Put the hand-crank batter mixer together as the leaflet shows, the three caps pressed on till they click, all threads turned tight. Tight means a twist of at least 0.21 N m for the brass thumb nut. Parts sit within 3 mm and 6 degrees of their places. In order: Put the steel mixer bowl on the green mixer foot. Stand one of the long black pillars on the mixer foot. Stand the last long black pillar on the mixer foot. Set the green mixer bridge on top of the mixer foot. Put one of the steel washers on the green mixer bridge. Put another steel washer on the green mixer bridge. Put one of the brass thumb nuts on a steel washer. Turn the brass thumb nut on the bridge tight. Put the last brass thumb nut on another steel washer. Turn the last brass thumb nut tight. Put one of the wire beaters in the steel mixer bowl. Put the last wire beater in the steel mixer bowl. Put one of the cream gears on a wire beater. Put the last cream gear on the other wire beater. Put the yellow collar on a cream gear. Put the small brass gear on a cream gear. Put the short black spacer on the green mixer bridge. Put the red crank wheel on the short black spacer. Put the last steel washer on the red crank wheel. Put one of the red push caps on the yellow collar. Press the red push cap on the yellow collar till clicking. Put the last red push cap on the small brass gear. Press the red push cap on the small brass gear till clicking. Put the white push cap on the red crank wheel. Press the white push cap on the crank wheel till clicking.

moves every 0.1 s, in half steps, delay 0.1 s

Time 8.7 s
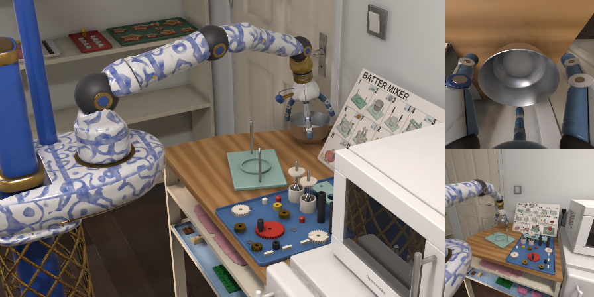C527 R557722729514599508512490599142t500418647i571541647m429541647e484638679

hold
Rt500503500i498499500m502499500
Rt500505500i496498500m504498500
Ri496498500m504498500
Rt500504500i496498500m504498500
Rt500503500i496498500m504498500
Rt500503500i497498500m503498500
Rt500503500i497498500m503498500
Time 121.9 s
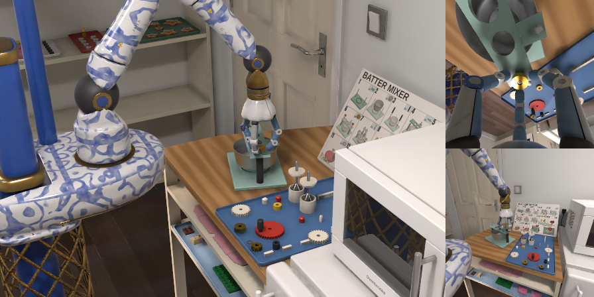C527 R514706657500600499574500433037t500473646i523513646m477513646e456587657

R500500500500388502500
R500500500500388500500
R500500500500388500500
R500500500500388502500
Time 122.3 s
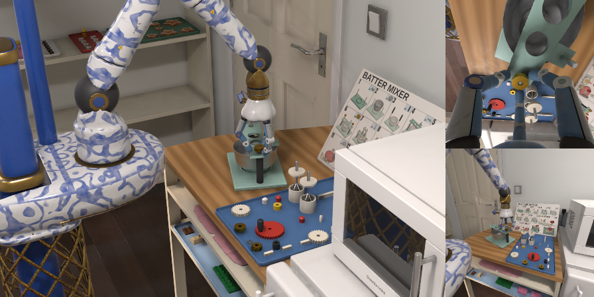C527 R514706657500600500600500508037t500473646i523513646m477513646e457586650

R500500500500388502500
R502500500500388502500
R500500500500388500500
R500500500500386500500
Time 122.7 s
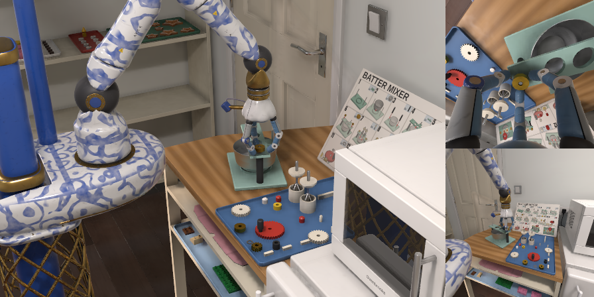C527 R514706657500600500563500578037t500473646i523513646m477513646e458586645

R500500500500388502500
R500500500500388502500
R500500500500388502500
R498500500500388500500
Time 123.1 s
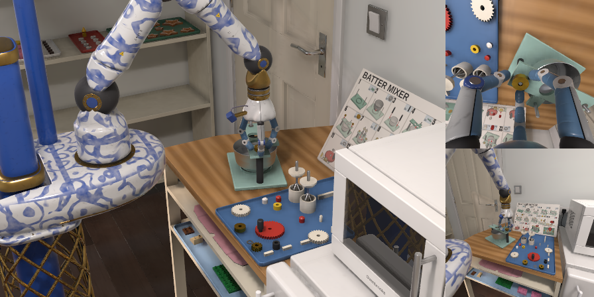C527 R514706657500600500487500599037t500473646i523513646m477513646e459587639

R500500500500388500500
R500500500500388500500
R500500502500388500500
R500500500500390500500
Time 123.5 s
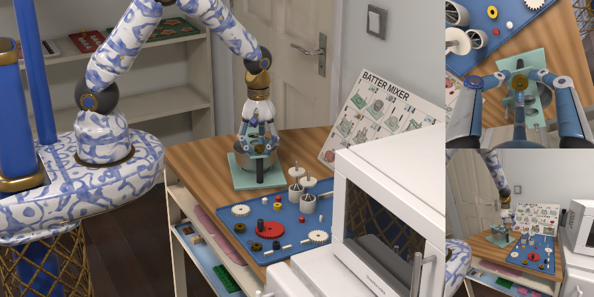C527 R514706656500600500419500559037t500473646i523513646m477513646e460588633

R500498500500410500500
R500498500500434500500
R500500500500464500500
hold
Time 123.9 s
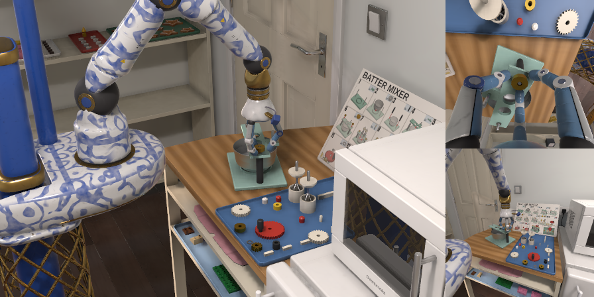C527 R514706657500600500400500503037t500473646i523513646m477513646e461589627

R500500500
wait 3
Rt500502500i498499500m501499500
Rt500504500i496498500m503498501
Rt500504500
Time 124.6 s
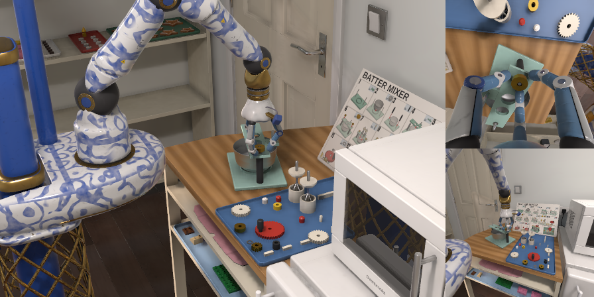C527 R514706656500600500400500502036t500474646i522513646m477513646e461589627

Rt500504500i496498500m504498500
Rt500504500i496498500m505497500
Rt500504500i496498500m505497500
Rt500499500i498499500m504498500
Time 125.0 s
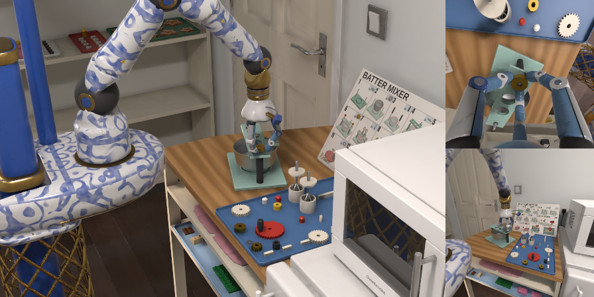C527 R514706656500600500400500502026t500479647i518511647m481511647e461589627

Rt500504498i494497497m506497497
Rt500509496i488493494m511494494
Rt500512495i486492492m514492492
R500500500500504500500
R500498500500522500500
R500498500500546500500
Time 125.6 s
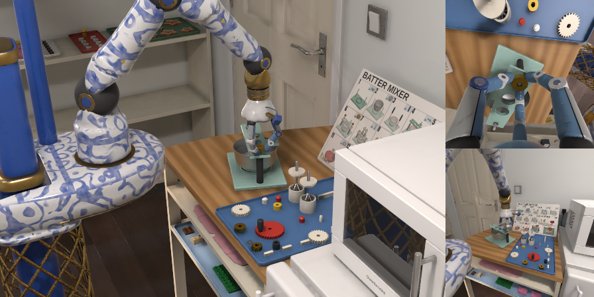C527 R514706656500600500400500503023t500480646i517509646m483510646e461589627

R500498500500576500500i486493493
R500498500500600500500t500511495m514491492
R500498500500610500500t500512495i484493492m515490492
R500498500500612500500
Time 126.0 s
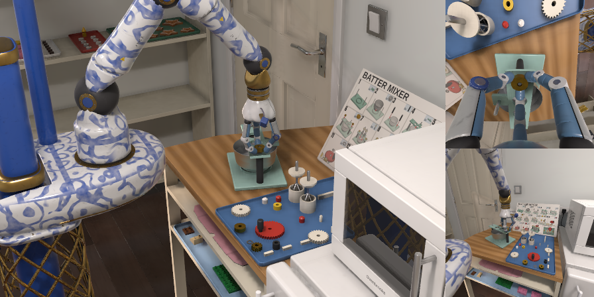C527 R514706657500600500414500550023t500480646i517509646m483510646e460588631

R500498500500614500500
R500498498500614500500
R500498498500612500500
R500498500500612498500
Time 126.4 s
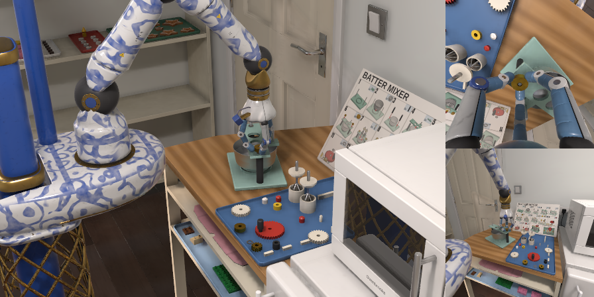C527 R514706657500600500477500597023t500481646i517509646m483511646e459587637

R502498500500614498500t500511495m514489491
R502498498500614500500
R502498498500612500500
R500498498500612500500
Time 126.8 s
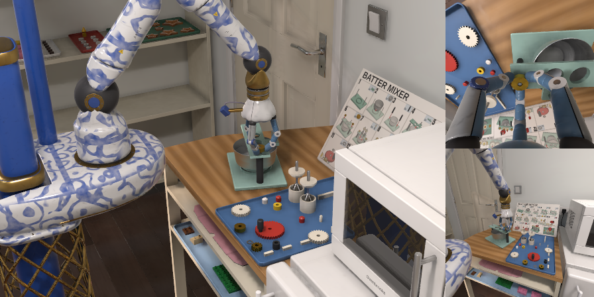C527 R514706657500600500556500583023t500481646i517509646m483511646e458586643

R500498498500612498500i483494492
R500498498500612498500
R500498496500614498500
R500498496500614500500
